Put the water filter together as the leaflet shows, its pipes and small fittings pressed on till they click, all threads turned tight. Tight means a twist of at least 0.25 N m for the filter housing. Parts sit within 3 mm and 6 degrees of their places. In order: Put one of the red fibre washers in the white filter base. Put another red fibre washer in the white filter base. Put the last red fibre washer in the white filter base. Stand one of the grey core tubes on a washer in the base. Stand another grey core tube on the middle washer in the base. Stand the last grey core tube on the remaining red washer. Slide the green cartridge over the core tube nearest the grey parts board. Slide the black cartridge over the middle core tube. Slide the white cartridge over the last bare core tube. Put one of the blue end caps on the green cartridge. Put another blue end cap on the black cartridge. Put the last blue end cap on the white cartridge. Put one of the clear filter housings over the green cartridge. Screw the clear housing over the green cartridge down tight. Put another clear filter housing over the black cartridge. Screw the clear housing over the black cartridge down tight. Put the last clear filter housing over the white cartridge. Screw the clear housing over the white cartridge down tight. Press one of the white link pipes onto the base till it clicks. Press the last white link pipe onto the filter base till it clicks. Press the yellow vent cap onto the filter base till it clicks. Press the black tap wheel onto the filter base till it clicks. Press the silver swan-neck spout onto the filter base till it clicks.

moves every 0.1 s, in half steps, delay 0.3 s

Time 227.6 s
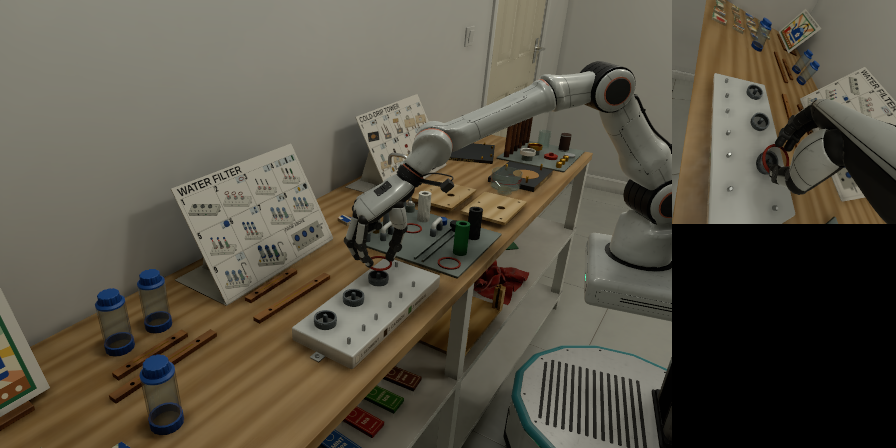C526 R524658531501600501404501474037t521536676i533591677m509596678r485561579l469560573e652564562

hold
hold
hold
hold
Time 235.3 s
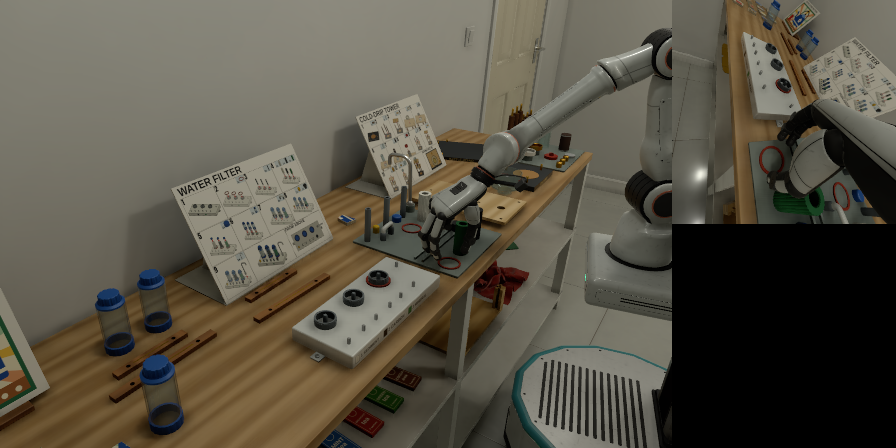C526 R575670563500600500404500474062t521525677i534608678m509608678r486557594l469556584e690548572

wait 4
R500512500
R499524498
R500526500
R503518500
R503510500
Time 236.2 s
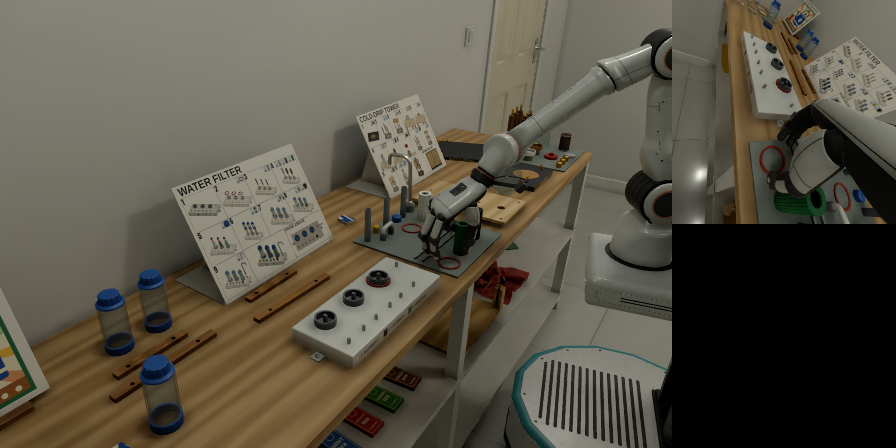C526 R575672562500600500404500473062t521525677i534608678m509608678r486557594l469556584e690548572

hold
hold
hold
Rt500506500i500495500m500495500
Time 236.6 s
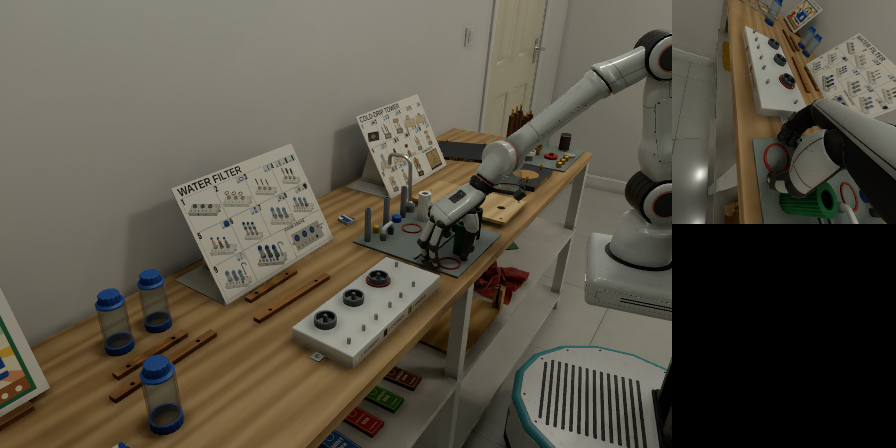C526 R575676562500600500404500473062t521525677i534608678m509608678r486557594l469556584e687549572

R501498502
Rt500506500i500495500m500495500
Rt500504500i500495500m500495500
Rt500504500i500495500m500495500
Rt500504500i500494500m500495500
Rt500504500i500494500m500495500
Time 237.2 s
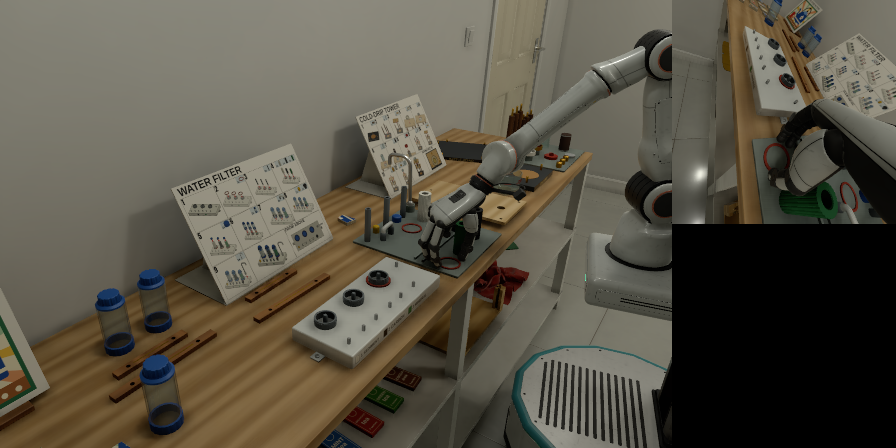C526 R575676562500600500404500473051t521531677i534603678m509603678r486557594l469556584e687549572

Rt500504500i500494500m500501500
Rt500505500i500494500m500501500
Rt500505500i500494500
Rt500505500i500494500
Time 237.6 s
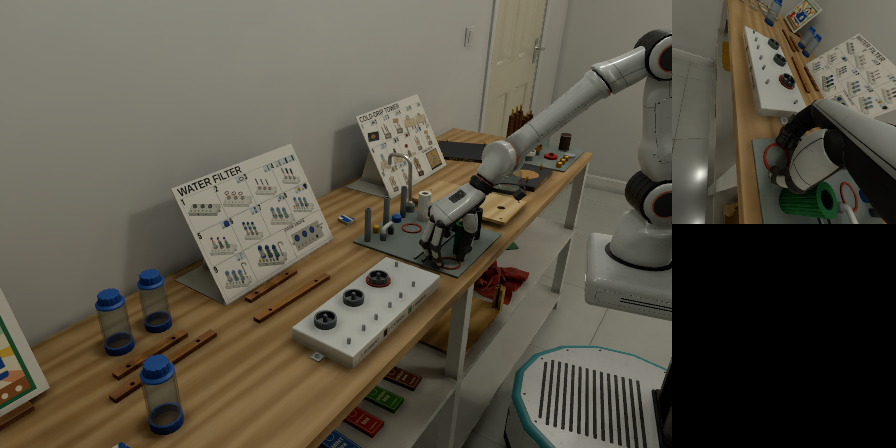C526 R575675562500600500404500473042t522534677i534596678m509598678r486557594l469556584e687549572

Rt500504499i499497499m500498499
Rt501511497i499495498m500495498r500500497l501500498
Rt501517495i498492497m500492498r500500496l501501496
Rt502519495i498490497r500500496
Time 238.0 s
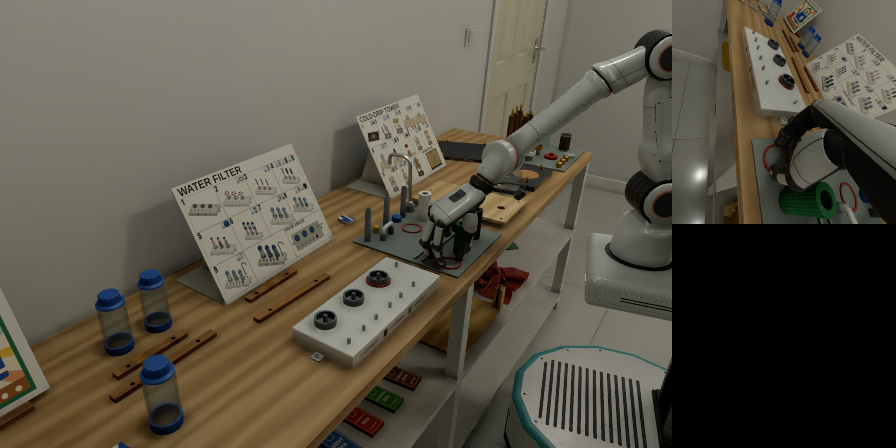C526 R575675562500600500404500474037t521537677i534591679m509599678r486557594l469556584e687549572

Rr500500496l501501496
Rr500501496l501501497
Rm500493498r500501496l501501497
Rr500501496l500501497
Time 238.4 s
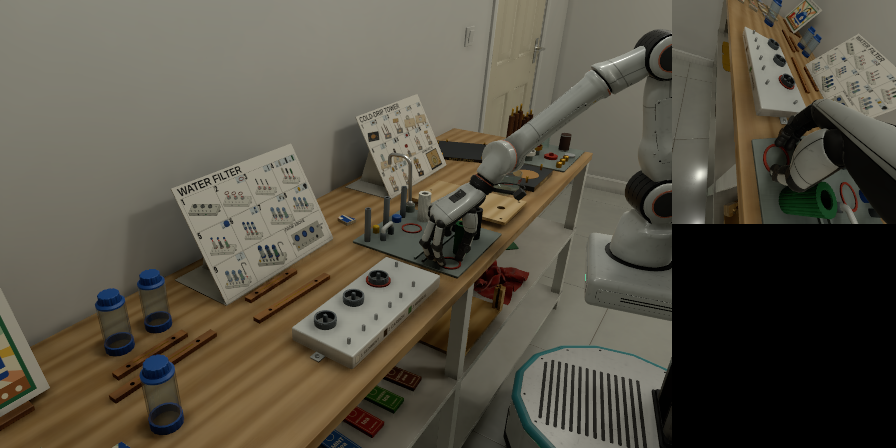C526 R575675562500600500404500474036t521538677i534592678m509598677r486557590l470557581e687549572

R501492502
R500480500r500501496l500501497
R492462493
R481448485r500501497l500501497
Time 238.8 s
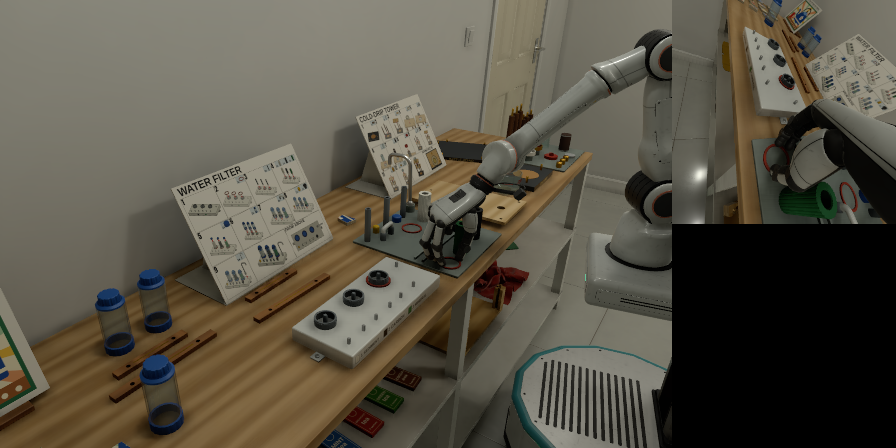C526 R575675562500600500404500473036t521538677i534592678m509598677r486558585l470558576e687548572

R460448468r499502498
R435458452
R417470435
R408478427r500502499
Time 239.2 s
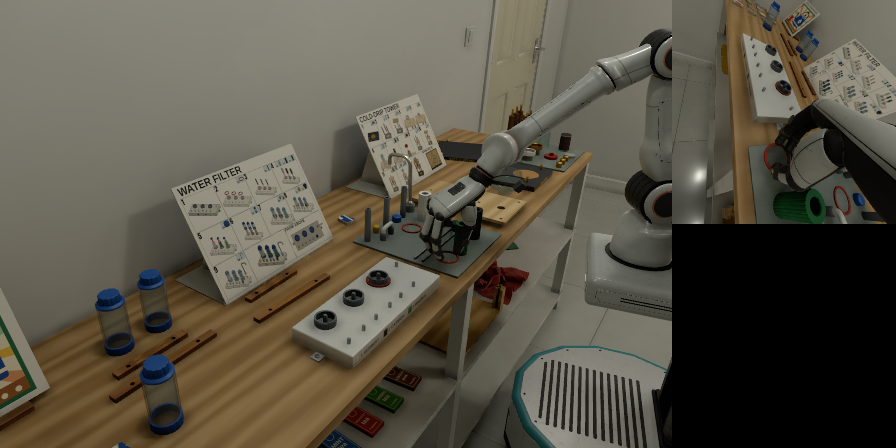C526 R573668561500600500404500474031t520541676i534595679m509591676r486559581l469559574e689548571

R407482425498498501500
R403482423
R404484425
R404484425
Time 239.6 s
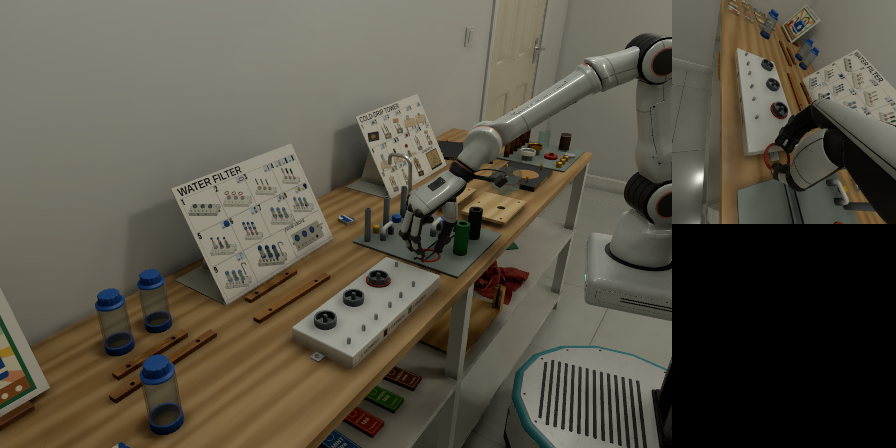C526 R553661545501600501404501473031t520541676i534595679m509591676r486561580l469559572e673553567

R406482424
R408482427
R416484434
R425488442
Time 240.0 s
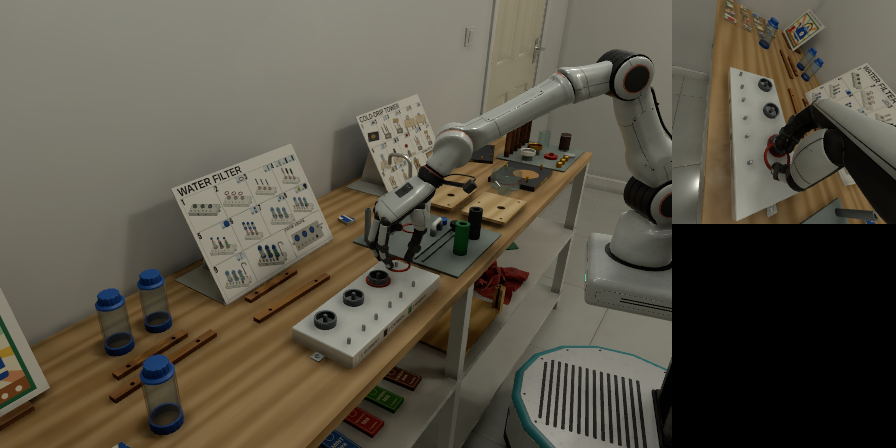C526 R535658531502600501404502473031t520541676i534595679m509591676r486561580l469559572e660560563

R439498451
R455516464
R472528476
R487530490
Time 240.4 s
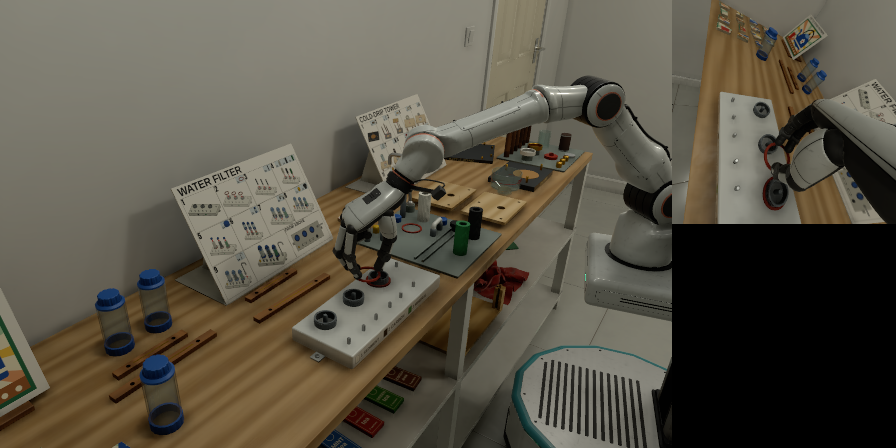C526 R516655516502600501404502473031t520541676i534595679m509591676r486561580l469559572e644573555

R499520498
R502508503
hold
hold
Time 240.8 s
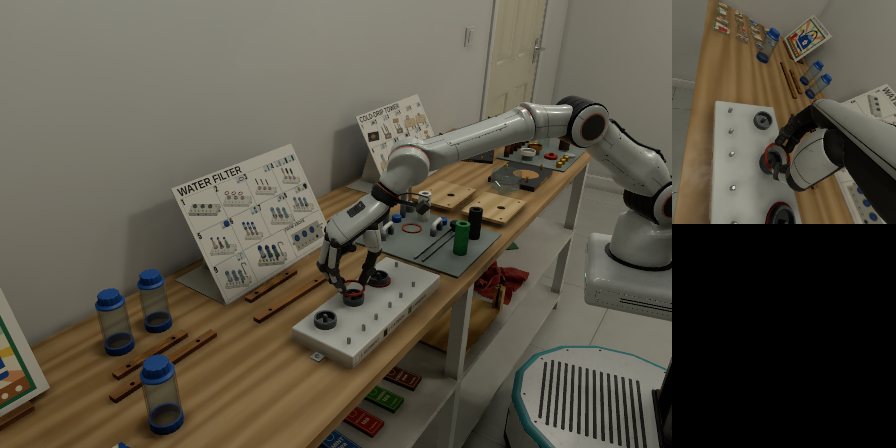C526 R509660510501600501404501473031t520541676i534595679m509591676r486561580l469559572e637582552

R503498500
hold
hold
hold
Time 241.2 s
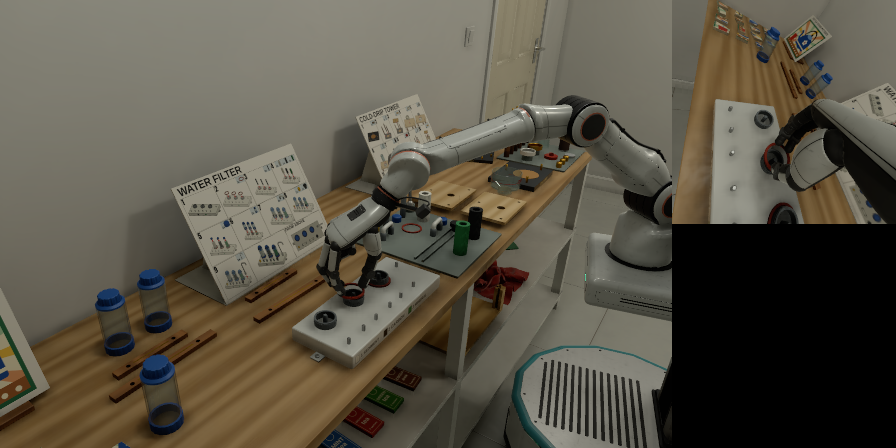C526 R509662510500600500404500473031t520541676i534595679m509591676r486561580l469559572e637581552

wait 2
R504500502
R505502504
R507504502
R507504502
R507506502
R504506502
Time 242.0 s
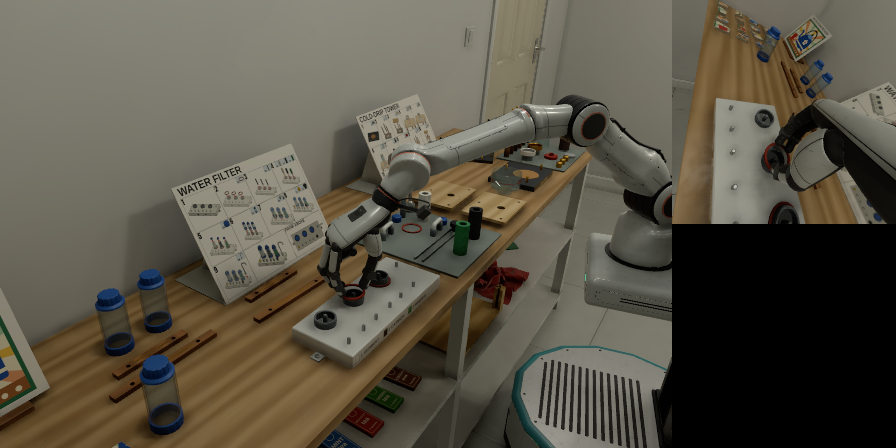C526 R509663510500600500404500473031t520541676i534595679m509591676r486561580l469559572e637581552

R503506500
R503506500
R503506500
hold
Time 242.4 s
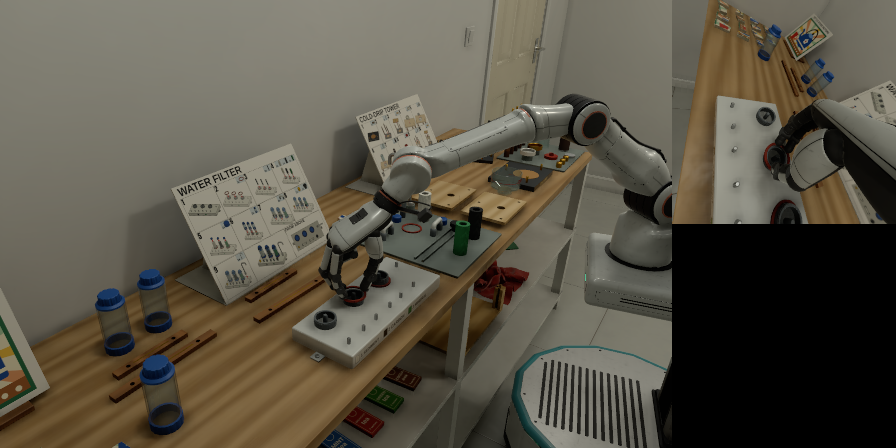C526 R510664510500600500404500473031t520541676i534595679m509591676r486561580l469559572e638581552

R503496500
hold
hold
hold
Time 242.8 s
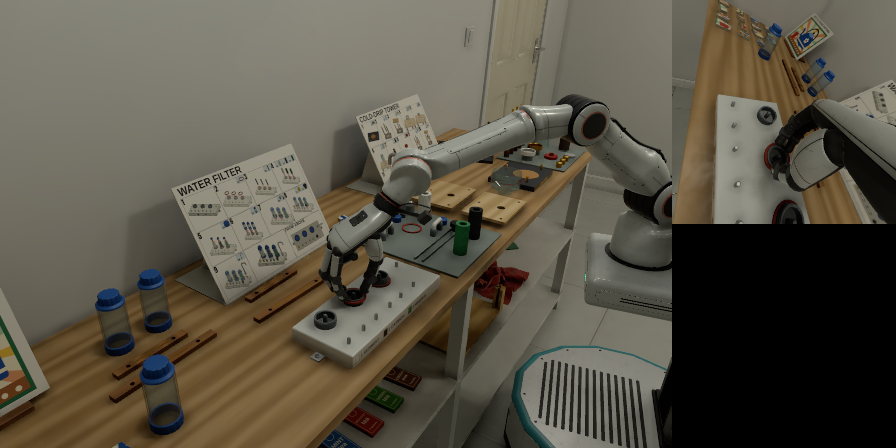C526 R510665510500600500404500473031t520541676i534595679m509591675r486561580l469559572e637581552

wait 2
R501498502
Rt502510498i499492498m500503501r500499502l501499502
Rt502498500i499502499m500509502r500497508l502496504
Rt501488500i499509499m500514502r500498508l501497510
Rt501486500i500511499m500513502r500498506l500498506
Rr500500503l500499504
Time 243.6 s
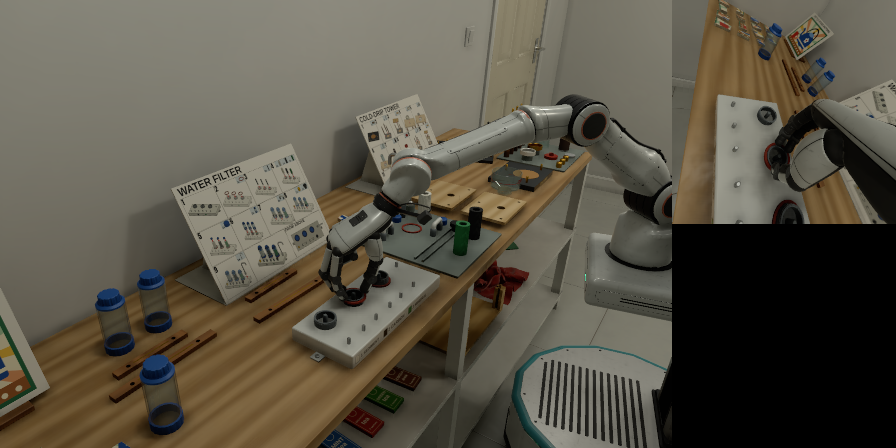C526 R510665510500600500404500473031t520541676i534595679m509591675r486561580l469559573e637581552

Rt500496500i500503500r500500503l500500503
Rr500500503
Rr500500503l501500503
Rr500499502
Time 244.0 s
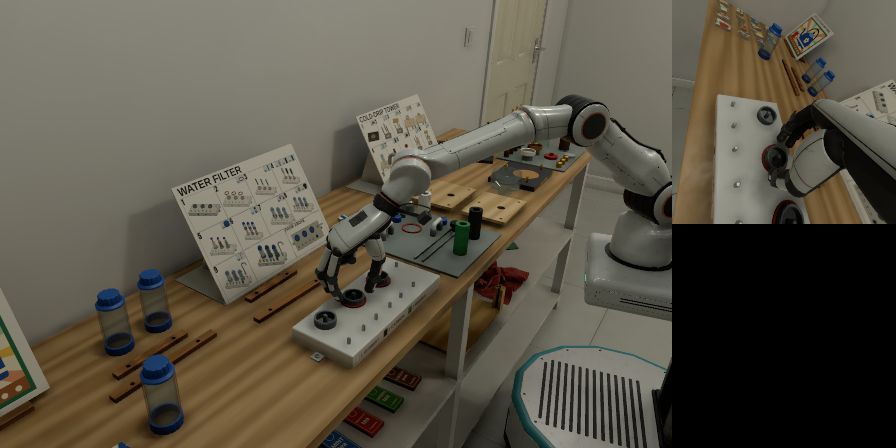C526 R509665510500600500404500473056t521528676i534605678m509605678r486558588l469556581e637581552

Rr500499502
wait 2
R505476504t500499500i500501500
R507456512r500500501
R519454538500492500500
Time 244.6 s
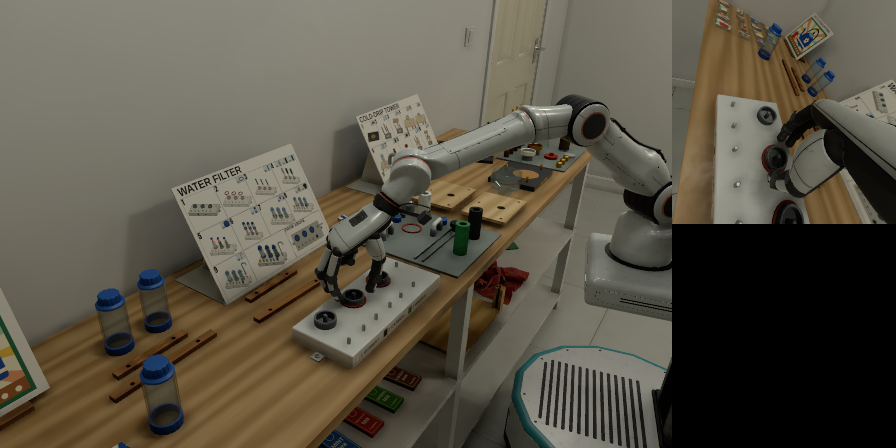C526 R510665510500600500404500473057t521527676i533605678m509606678r486557593l470555585e637581552

R534470567500482500500
R543484591500472500500
R547494600499466498500
R548502602499464498500
